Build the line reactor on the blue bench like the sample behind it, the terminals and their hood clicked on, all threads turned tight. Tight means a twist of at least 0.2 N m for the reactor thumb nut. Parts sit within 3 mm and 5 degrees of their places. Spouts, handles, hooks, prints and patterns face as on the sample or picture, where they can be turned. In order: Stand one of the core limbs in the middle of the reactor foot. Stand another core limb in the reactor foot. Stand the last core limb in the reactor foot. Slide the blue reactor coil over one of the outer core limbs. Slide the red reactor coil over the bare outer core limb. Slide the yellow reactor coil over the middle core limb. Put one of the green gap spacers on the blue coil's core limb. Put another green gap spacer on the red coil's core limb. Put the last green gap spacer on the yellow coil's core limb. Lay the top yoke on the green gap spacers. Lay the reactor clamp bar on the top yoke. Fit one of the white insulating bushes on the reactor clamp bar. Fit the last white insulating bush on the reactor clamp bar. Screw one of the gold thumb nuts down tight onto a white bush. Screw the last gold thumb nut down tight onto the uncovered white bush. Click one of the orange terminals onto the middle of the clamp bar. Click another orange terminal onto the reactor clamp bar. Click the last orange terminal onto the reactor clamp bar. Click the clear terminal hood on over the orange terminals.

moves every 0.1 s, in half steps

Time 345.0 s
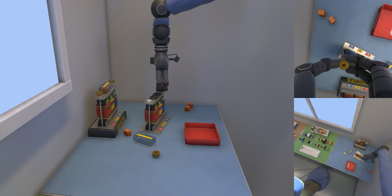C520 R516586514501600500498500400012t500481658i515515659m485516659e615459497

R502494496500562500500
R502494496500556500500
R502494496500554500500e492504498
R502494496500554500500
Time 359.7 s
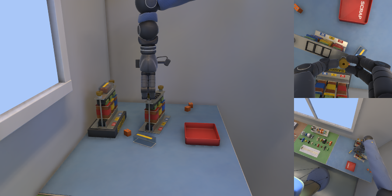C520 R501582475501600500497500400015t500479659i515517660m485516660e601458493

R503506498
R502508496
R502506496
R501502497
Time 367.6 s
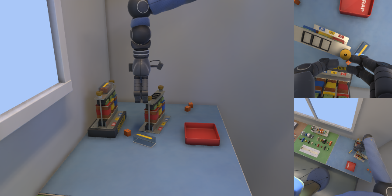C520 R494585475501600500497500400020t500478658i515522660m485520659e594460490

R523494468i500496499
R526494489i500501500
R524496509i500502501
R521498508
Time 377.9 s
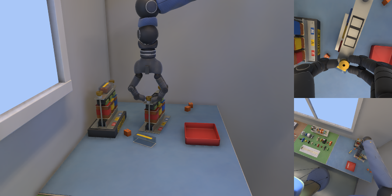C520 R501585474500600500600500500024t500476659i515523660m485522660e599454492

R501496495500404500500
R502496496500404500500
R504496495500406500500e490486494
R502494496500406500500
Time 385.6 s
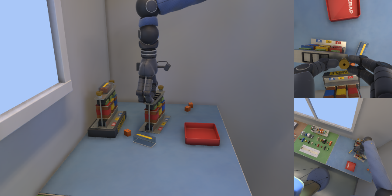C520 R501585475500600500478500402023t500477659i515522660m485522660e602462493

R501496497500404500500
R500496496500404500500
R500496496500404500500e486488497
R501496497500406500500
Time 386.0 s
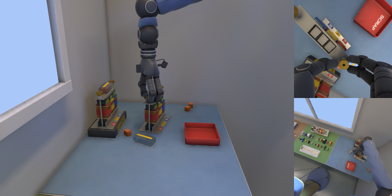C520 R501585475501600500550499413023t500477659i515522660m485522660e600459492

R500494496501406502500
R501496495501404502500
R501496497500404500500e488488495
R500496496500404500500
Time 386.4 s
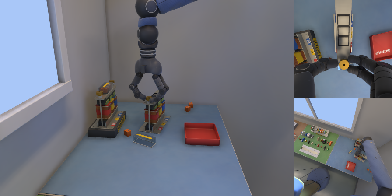C520 R501585474500600500595499469023t500477659i515522660m485522660e599456492

R501496495500404500500
R502496496500404500500e487486494
R502496496501404502500
R504496495501406502500
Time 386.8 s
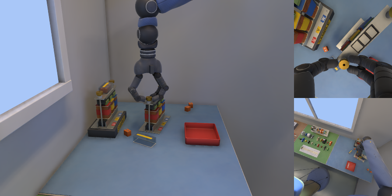C520 R501585474500600500591500541023t500477659i515522660m485522660e598453491

R504496495500406500500e487486494
R502496496500404500500
R502496496500404500500
R505498497500414500500
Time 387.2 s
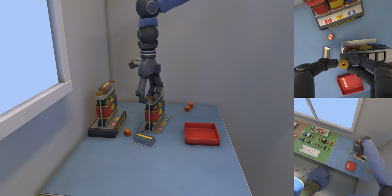C520 R501585474501600500548500588023t500476659i515522660m485522660e597449491

R501496497500450500500
R501496497500484500500
hold
R503496498
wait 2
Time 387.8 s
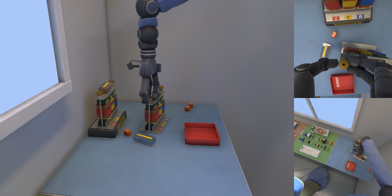C520 R501585474501600499527500596023t500476659i515522660m485522660e596448490

hold
R503496498
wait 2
Rt500501500i500499500m500499500
R501496497t500505500i500495500m500495500
Rt500502500e493498497
Rt500500499i500495500m500495500
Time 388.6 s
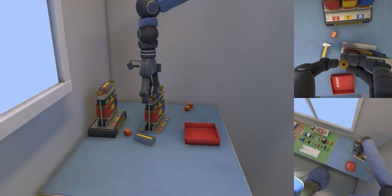C520 R501585474501600499527500596018t500478659i515519660m485519660e596448490

Rt500503498i500498499m500497499
Rt500512493i500492495m500492495
Rt500519489i500487492m500487492
Rt500520488i500485492m500485491
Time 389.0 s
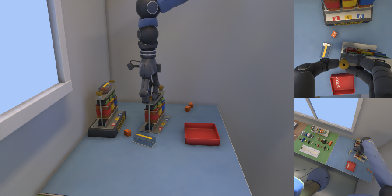C520 R501585474501600499527500596014t500480658i515517659m485517659e596447490

Rt500520489m500485492
R502494499501506502500i500485493
R502494499501540502500
R500494500500578500500
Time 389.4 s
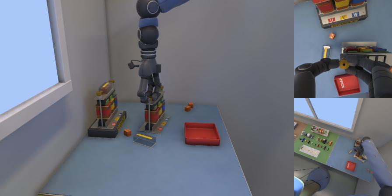C520 R501585474500600500547500588012t500481658i515516659m485516659e597448491

R500496500500594500500e495518499
R500494500500596500500
R502494499500596500500
R503496501500596500500
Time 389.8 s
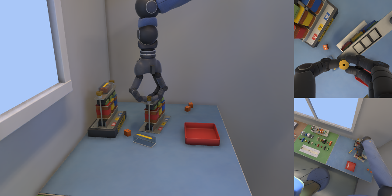C520 R501585474501600500594500535012t500482658i515515659m485516659e598452491

R503496501500596500500
R503494501502598499500e498516501
R502494499502598499500
R502494499500596500500
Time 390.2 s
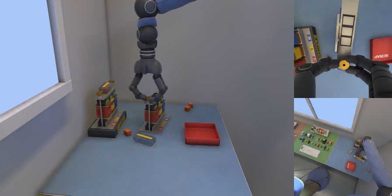C520 R501585474501600500593499462012t500482658i515515659m485517659e598456492

R504494500500596500500e501514502
R504496500500598500500
R503494498500598500500
R503494498500594500500
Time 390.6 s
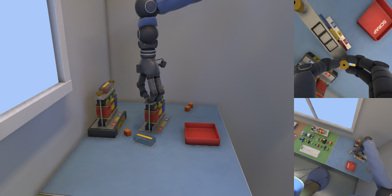C520 R501585475501600499543499410012t500482658i515515659m485517659e600459492

R503494498500578500500e500512500
R503494498500562500500
R501494497500556500500
R501494497502556499500
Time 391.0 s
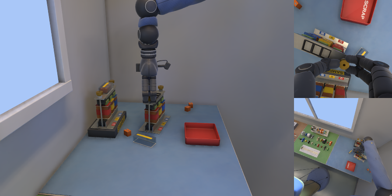C520 R501585475501600499502499400012t500482658i515515659m485517659e601461493

R502494499500556500500
R502494499500554500500e497506499
R502494499500554500500
R501494497500552500500
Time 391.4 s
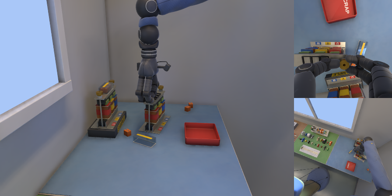C520 R502585475501600499462500408011t500482658i515515659m485517659e602463493

R501494497500540500500
R502494499500526500500
R501494497500520500500
R501494497502518499500
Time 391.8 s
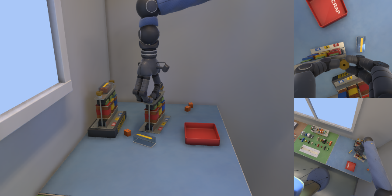C520 R502585475501600499440500420011t500482658i515515659m485517659e602464493

R499494498500518500500
R499494498500520500500
R502494499500520500500
R502494499500518500500e492498498
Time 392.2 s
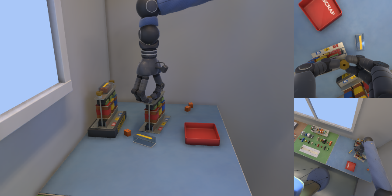C520 R502585474501600499429500429011t500482658i515515659m485517659e603465493

R500494500500518500500
R499494498500520500500
R502494499500520500500
R502494499500520500500
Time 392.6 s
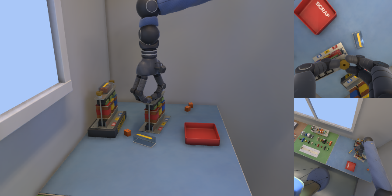C520 R502585474500600499420500440011t500482658i515515659m485517659e603464493

R502494499500534500500
R501494497500548500500
R501494497500554500500
R500494500500554500500
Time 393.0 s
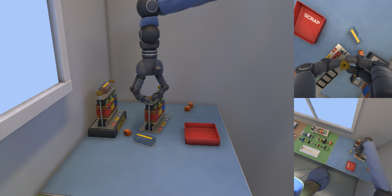C520 R502585474500600499405500470012t500482658i515513659m485519660e603466493

R502496499500494500500t500517489i500488492m500481491
hold
R500496500
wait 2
R502496499t500514492i500491495m500484493
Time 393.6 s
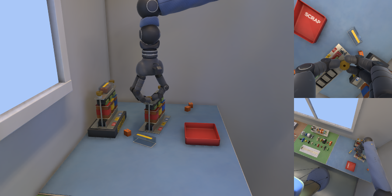C520 R502585474500600500407500463012t500482658i515513659m485519660e604466493

R502496496t500505497i500496498m500493498
Rt500499500i500501500m500500501
Rt500498500i500502500m500502500
R501498502t500498500i500503500m500503500
R498498504502500499500t500497500i500504500m500503500
R496498505m500502500
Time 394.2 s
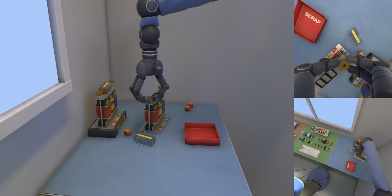C520 R502585474500600500407500463018t500478658i515516659m485522660e603466493

Ri500503500
Rm500499499
Ri500501500
Rt500505500i500502501m500496500
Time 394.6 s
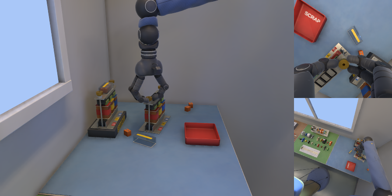C520 R502585474501600500407501463022t500477658i515519659m485523660e603467493

R502496499m500496500
Rt500501500m500496500
Rt500499500m500495500
hold
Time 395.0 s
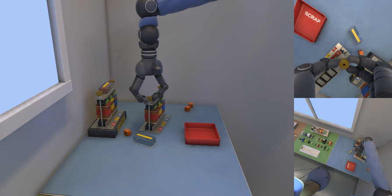C520 R502585475501600500407501463019t500479659i515520660m485519660e603467493

Rt500504498i500498499m500498499
Rt500511494i500492496m500494496
Rt500515492i500488495m500491495
Rm500491495
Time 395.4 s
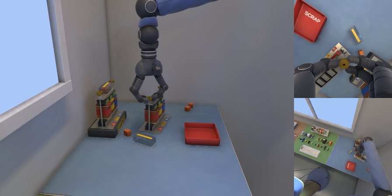C520 R502586475501600500407501463014t500481657i515519659m485516659e603467493

Rt500514493i500488495m500490495
Rt500515492i500486494m500488495
R501494497500502500500t500518489i500484492m500486493
R501494497500516500500
R501494497500528500500t500519489i500483492m500486493
R501494497500522500500
